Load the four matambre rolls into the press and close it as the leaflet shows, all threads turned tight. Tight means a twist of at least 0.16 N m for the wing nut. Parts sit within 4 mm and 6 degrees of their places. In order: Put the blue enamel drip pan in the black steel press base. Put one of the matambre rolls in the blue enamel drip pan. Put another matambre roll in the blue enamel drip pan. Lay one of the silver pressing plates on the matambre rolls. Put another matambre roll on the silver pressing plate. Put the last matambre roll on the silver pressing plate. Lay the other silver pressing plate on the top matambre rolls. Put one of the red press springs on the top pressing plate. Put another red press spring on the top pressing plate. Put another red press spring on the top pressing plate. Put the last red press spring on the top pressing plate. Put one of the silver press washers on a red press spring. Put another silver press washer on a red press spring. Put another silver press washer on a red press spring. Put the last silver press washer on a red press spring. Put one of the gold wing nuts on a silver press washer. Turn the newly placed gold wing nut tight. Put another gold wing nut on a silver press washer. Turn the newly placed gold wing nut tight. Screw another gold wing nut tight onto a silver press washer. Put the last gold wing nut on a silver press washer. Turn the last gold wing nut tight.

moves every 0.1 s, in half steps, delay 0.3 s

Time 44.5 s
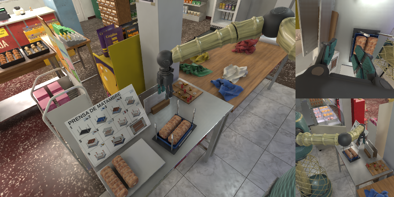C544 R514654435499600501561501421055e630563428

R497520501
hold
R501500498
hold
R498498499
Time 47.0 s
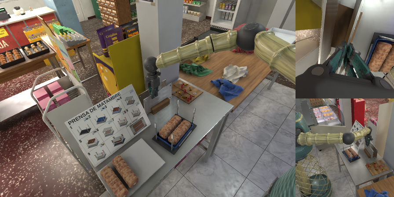C544 R498673448500600500564500423005e610576426

hold
R500478500
R500452500
R500430500
R499420497
R499402497
R500390496
R505390487e520454497
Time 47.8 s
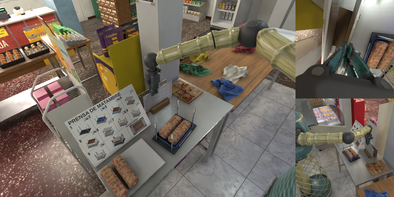C544 R499663448500600500564500423005e613570426

R513394475
R521406459506500505500
R528420445513498514500
R536444433520496519500
R538466430525496522500
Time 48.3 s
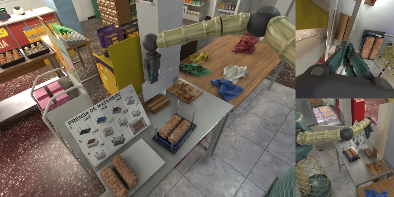C544 R500635444499600501564501423005e621556426

R537488431526498524500
R534498434526498524500
R533506436524496523500e561506499
R534510437526496524500e554516500
R533512440526498524500
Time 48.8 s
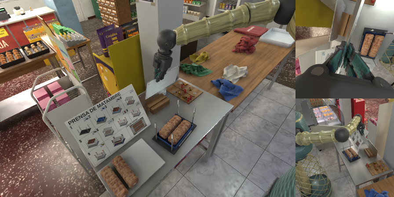C544 R510625427478595522562531428005e643549425

R529514443525496526500
R529518443526496524500
R528522445526498524500
R527522447526498524500e516550508
R529524447528496525500
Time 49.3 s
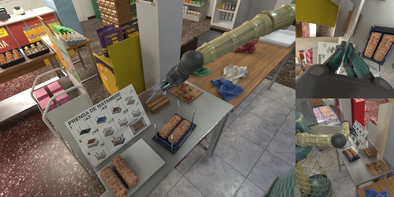C544 R519629410455578543552562442005e655555426

R528526449528496525500
R526530448528496525500
R524536449528496525500
R522540453527496527500
R520546456527496527500
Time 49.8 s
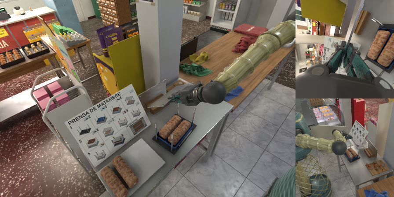C544 R527637396437552558535585462005e657570428

R522552457528498525500
R519562463528498525500e462598499
R514568469526496524500e468598493
R511564479520496522500e472576493
R505552489517498515500e473558491
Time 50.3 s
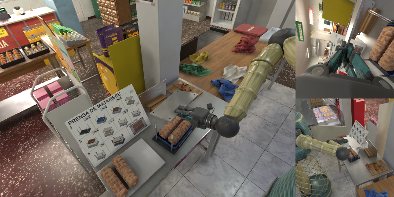C544 R533650384426519565513598486005e648594429

R500530496512500508500e481530497
Re494510499
hold
R501496498
R501498498
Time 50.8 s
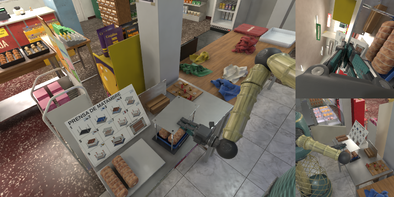C544 R535664380424498565499600501005e643607427

R500506496504498502500
R497514492505498503500
R498510495
R499502497504500502500
hold
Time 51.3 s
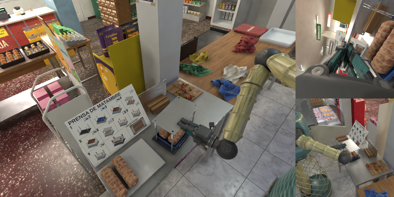C544 R535665379423498564498600501005e642609427

hold
R498498499501500498500
R497500501498500495500
R497502501
R498504499
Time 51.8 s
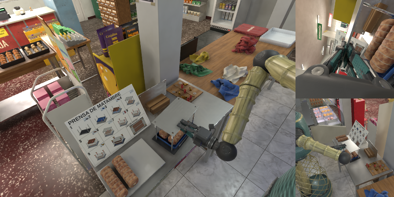C544 R535666379423497564498600502005e641609427

R498506499
R498504499
R500502500
hold
hold
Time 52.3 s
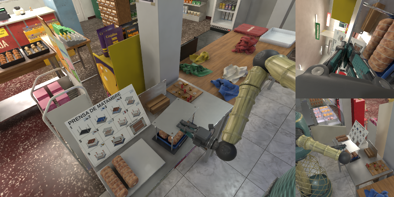C544 R535668379423500564500600500005e641609427

hold
R498512499
R496526498
R498532499
R498530499
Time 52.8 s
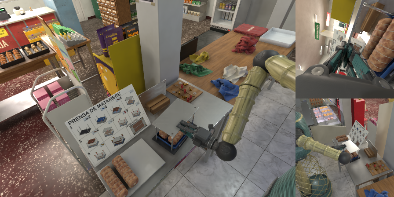C544 R535669379423500564500600500005e641610427

R498524499
R498516499
hold
R500502500
hold
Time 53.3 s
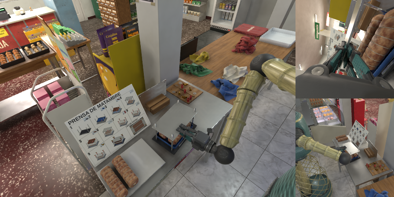C544 R535676379423499564499600500005e639614426

hold
R497500501
R496498503
R498498499
R502500496
R501500498
R499500502
R497500501
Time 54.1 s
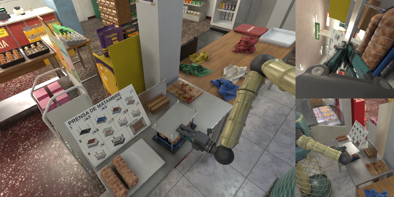C544 R535676379423499564499600500005e639614426

R494500499
R496498498
R498498499
hold
hold
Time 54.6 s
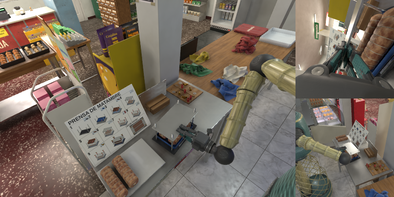C544 R535677379423500564500600500005e638614426

hold
R498512499504500502500
R498528499505500503500
R498536499505500503500
R500538500
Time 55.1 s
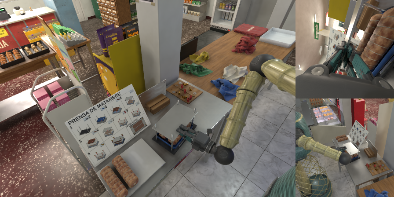C544 R535678379423500564500600500005e638615426

R500538500503500504500
R500532500
R498526499504500502500
R501518498
R500510500
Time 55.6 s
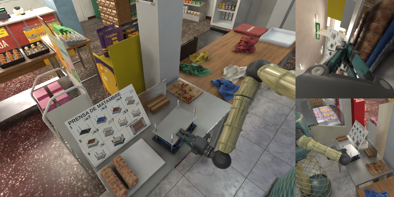C544 R535689379423497564498600502005e635622424

R500502500502500501510
R502496496502500501507
R505494494
R509500491
R513502488
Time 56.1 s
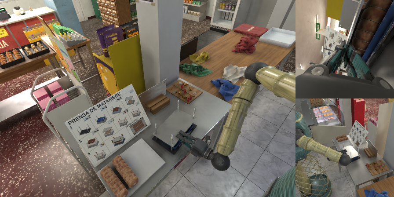C544 R535691379423496564497600503013e634623423

R516506486e509514496
R514510487
R513512488
R513510488
R519506485
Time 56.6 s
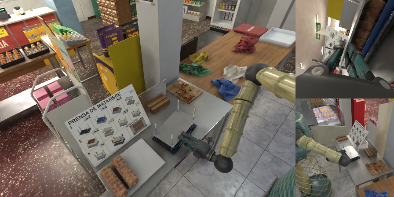C544 R538692376423496564497600503013e636626423

R523502480
R516502486
hold
hold
hold
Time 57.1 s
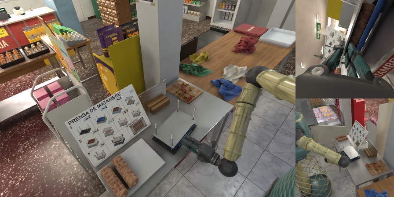C544 R543694372423496564497600503013e636628422

R501498498493500492500
R501498498485500481500
R501498498480500477500
R502498496478500473500
R502498496474500471500
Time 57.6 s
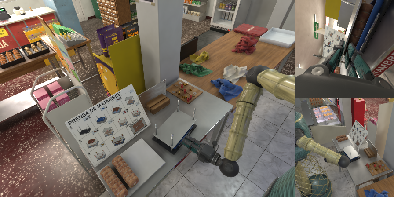C544 R543694372423505564504600498013e638626423

R503498495474500471500
R503498495476500472500
R504498497476500472500e517454511
R504498497474500471500
R503498495474500471500
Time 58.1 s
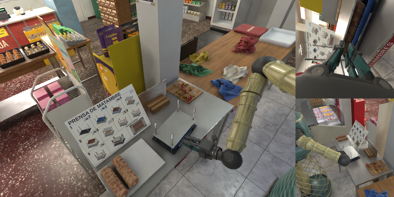C544 R544694371429538559529593476013e642614426

R502498496476500472500
R502496496477502470500
R504496497477502470500e500450509
R504494497476500472540
R502482496481496479540
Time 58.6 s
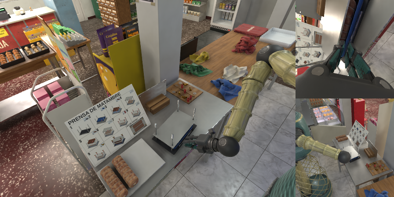C544 R544693371444568547552573456013e643600429

R500464496488492485540
R499434497490484488525
R495408497492474489500
R484398492492470489500e524394492
R468400488493468487500e503392490
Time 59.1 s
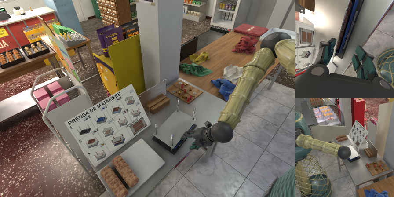C544 R545685370455583533567555451066e646584430

R449414481494466486500e470396489
R432430475494466486500
R421452471496466487500
R417470469496466487500
R415486468498466486500e395450481
